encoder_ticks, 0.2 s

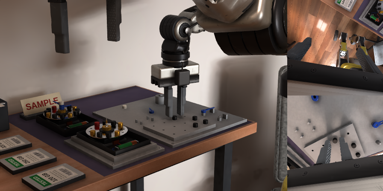R joints 88 41 -105 112 -97 76 101, 393 -147 890, 0 0 -100, -49 -87 0, 22. L joints -8 122 33 126 -51 89 -134, 298 271 1142, 0 0 -100, 0 -100 0, 110. Torso joints 430. Base. Camera -190 824 1266, 55 -79 -28, -82 -57 -1
3052,2520,858,3322,940,2914,3200,22,1961,3433,2419,3476,1463,3056,528,110,430,0,0,2048

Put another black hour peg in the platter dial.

3042,2517,853,3317,930,2905,3200,22,1961,3433,2419,3476,1463,3056,528,110,430,0,0,2048
